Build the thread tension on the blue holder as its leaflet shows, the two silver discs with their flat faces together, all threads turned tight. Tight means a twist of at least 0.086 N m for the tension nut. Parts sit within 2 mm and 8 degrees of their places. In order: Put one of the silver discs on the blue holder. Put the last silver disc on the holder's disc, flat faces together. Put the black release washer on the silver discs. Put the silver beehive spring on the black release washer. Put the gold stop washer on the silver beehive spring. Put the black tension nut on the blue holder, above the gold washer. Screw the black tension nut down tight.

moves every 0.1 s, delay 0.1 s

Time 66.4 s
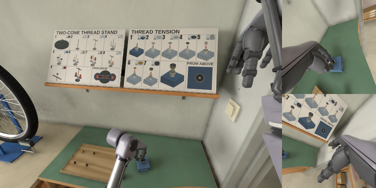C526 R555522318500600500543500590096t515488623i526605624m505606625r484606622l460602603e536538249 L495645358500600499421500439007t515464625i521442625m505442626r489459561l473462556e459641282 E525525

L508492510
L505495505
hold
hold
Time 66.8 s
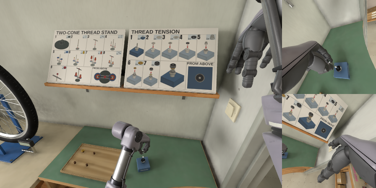C526 R555522318500600500543500590096t515488623i526605624m505606625r484606622l460602603e536538249 L498642362500600500421500439007t515464625i521442625m505442626r489459561l473462556e461638284 E525525

hold
hold
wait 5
L500506500
L500512500
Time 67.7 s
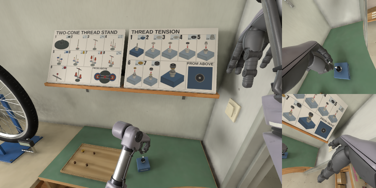C526 R555522318500600500543500590096t515488623i526605624m505606625r484606622l460602603e536538249 L498643362501600500421501439007t515464625i521442625m505442626r489459561l473462556e461638284 E525525

L499516500
L499515500
L500512500
L500509500
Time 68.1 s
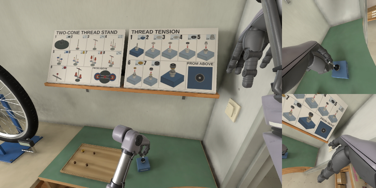C526 R555522318500600500543500590096t515488623i526605624m505606625r484606622l460602603e536538249 L498649362501600500421501439007t515464625i521442625m505442626r489459561l473462556e460641282 E525525

L500508500t502495498r500500499l500500499
L500507500
L500505500
L500505500
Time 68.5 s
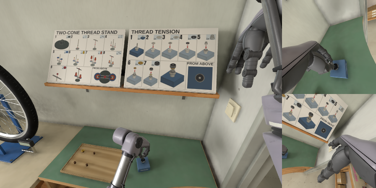C526 R555522318500600500543500590096t515488623i526605624m505606625r484606622l460602603e536538249 L498652362501600500421501439007t516463624i521441625m505442626r489459560l473462555e460642281 E525525

L500508500
L500512500
L500513500
L500511500
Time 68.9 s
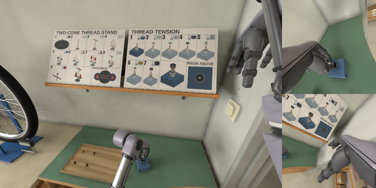C526 R555522318500600500543500590096t515488623i526605624m505606625r484606622l460602603e536538249 L498656362500600500421500439007t516463624i521441625m505442626r489459560l473462555e459644280 E525525

hold
L500501500
Lt500495499i500503499m500503499
hold
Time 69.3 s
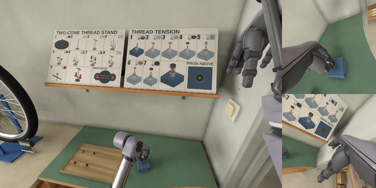C526 R555522318500600500543500590096t515488623i526605624m505606625r484606622l460602603e536538249 L498657362501600500421501439007t516464624i521442625m505443625r489459560l473462555e459644279 E525525

Lt500497499i500502499m500502499
Lt500499500i500501500m500501500
Lt501500500i500499500m500499500
hold
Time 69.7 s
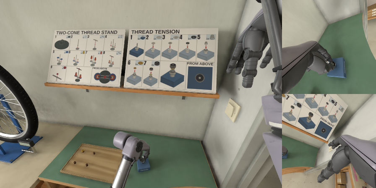C526 R555522318500600500543500590096t515488623i526605624m505606625r484606622l460602603e536538249 L498657362501600500421501439008t516465625i521441625m505442626r489459560l473462555e459644279 E525525

Lt500501500i500498500m500498500
hold
Lt500503499i500497500m500496500
Lt500507500i501494500m500493500r500500502l500500501
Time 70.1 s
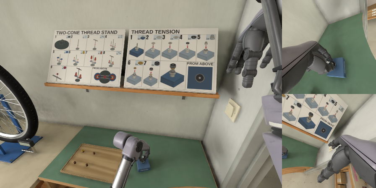C526 R555522318500600500543500590096t515488623i526605624m505606625r484606622l460602603e536538249 L498657362501600500421501439011t516466625i522439625m505440626r489459560l473462555e459644279 E525525

Lt499510500i501491500m500490500r500501504l500501503
Lt499512500i501489500m500489500r500501504l500501504
Lr500500503
Lr500500502l500500502
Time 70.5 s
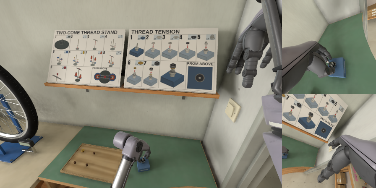C526 R555522318500600500543500590096t515488623i526605624m505606625r484606622l460602603e536538249 L498657362501600500421501439035t515478624i523428625m505428626r489460564l473463558e459644279 E525525

hold
Lr500500501
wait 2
L500499500
L500492500
L500484500
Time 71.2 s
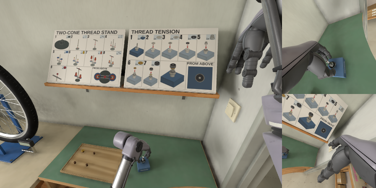C526 R555522318500600500543500590096t515488623i526605624m505606625r484606622l460602603e536538249 L498656362501600500421501439038t515479624i523427625m505427626r489460566l473462559e459644280 E525525

L500477500
L500475500
L500478500
L500486500
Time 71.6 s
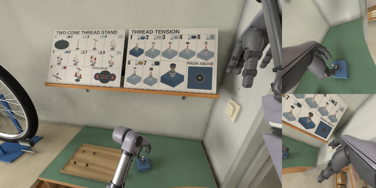C526 R555522318500600500543500590096t515488623i526605624m505606625r484606622l460602603e536538249 L498646362501600501421501439038t515479624i523427625m505427626r489460566l473462559e460640283 E525525

L500494500
hold
hold
hold
hold
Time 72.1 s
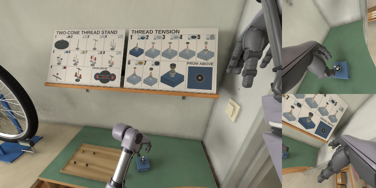C526 R555522318500600500543500590096t515488623i526605624m505606625r484606622l460602603e536538249 L498645362501600500421501439038t515479624i523427625m505427626r489460566l473462559e461639283 E525525

Lt499504501i500495501m500504498
Lt499513502i501485502m500518487
Lt500524501i503475501m500527469
Lt500527498i502476498m500525460
Lt501520497i502484497m500513466
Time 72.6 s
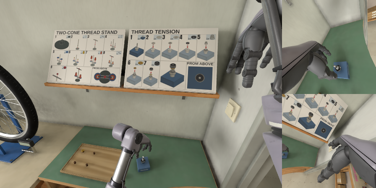C526 R555522318500600500543500590096t515488623i526605624m505606625r484606622l460602603e536538249 L498645362501600500421501439059t515501626i525402627m505454596r489460566l473462559e461639283 E525525

Li501493498
Lm500501492
Lm500499495
L498500500t500499500i500502500
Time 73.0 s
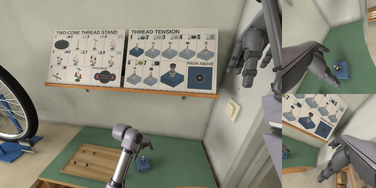C526 R555522318500600500543500590096t515488623i526605624m505606625r484606622l460602603e536538249 L498645362501600500421501439070t515512623i526395625m505458577r489460566l473462559e461639283 E525525

L490501502500499500500t500496501i500507501
L480503505500498500500t500493501i499509501
L468505508500497500500t500490501i499510500
L460507510500496500500t500489500i499510497
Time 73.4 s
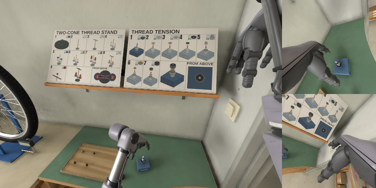C526 R555522318500600500543500590096t515488623i526605624m505606625r484606622l460602603e536538249 L490646364501600500422501437059t515505624i525405626m505456575r489460566l473462559e454641285 E525525

L456507510500496500500t500489496i499510493
L454507511500496500500t500489491i500510489
L452508512500496500500t500489487i500510487
L451508512500495500500t500490487i499510490
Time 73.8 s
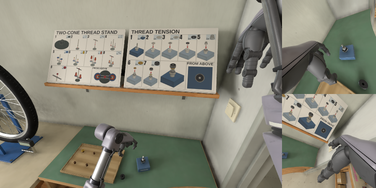C526 R555522318500600500543500590096t515488623i526605624m505606625r484606622l460602603e536538249 L471649369500600500426501433036t516489617i524420615m505456575r489460566l473462559e436643287 E525525

L452508511500495500500t500490492i499510495
L453507511500495500500t500490496i499510499
L453508511500495500500i500505500
L453507512500496500500i500504500
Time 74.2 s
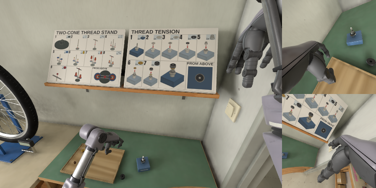C526 R555522318500600500543500590096t515488623i526605624m505606625r484606622l460602603e536538249 L451652373500600500431501427019t516478608i523432610m505456575r489460566l473462559e418641287 E525525

L452508512500496500500
L453507512500495500500t500499500
L453508511500495500500t500498500
L453508511500495501500t500502500i500501500
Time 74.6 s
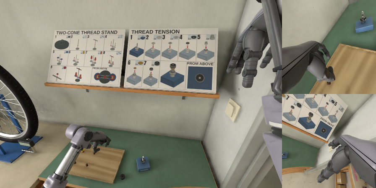C526 R555522318500600500543500590096t515488623i526605624m505606625r484606622l460602603e536538249 L430656378501600500436500423016t516475608i523433610m505456575r489460566l473462559e404636286 E525525

L452508511500495501500t500500499i500502499m500500497r500500498l500500499
L453509511500496500500t500499500i500499500m500500499r500500501l500500501
L456510511501496500500i500499500r500500501
L463511509501497500500m500500502r500500501l500500501
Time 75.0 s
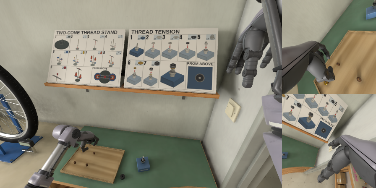C526 R555522318500600500543500590096t515488623i526605624m505606625r484606622l460602603e536538249 L411660383500600500441500419015t516475608i523433609m505456573r489460566l473462560e395630286 E525525

L469511507500498500500m500500501
L475510506500498500500
L484507505
L490505502
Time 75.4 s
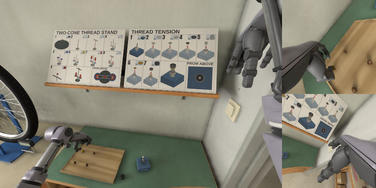C526 R555522318500600500543500590096t515488623i526605624m505606625r484606622l460602603e536538249 L400664385501600500443500418015t516474608i523433609m505456574r489460566l473462560e393627287 E525525

L495502501
hold
hold
hold
hold
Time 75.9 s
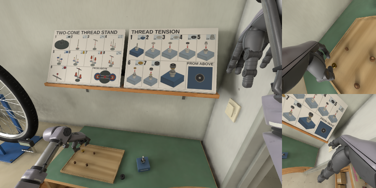C526 R555522318500600500543500590096t515488623i526605624m505606625r484606622l460602603e536538249 L398664386500600500443500418015t516474608i523433609m505456574r489460566l473462560e393626288 E525525

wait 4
L500508500
L500514500
L500515499
L500511499
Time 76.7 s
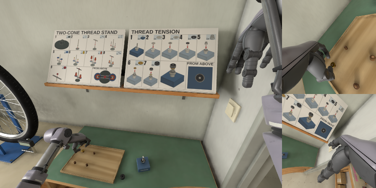C526 R555522318500600500543500590096t515488623i526605624m505606625r484606622l460602603e536538249 L399668385501600500443500418015t516474608i523433609m505456574r489460566l473462560e394628287 E525525

hold
L500502500
hold
hold
Lt500499500i500501500
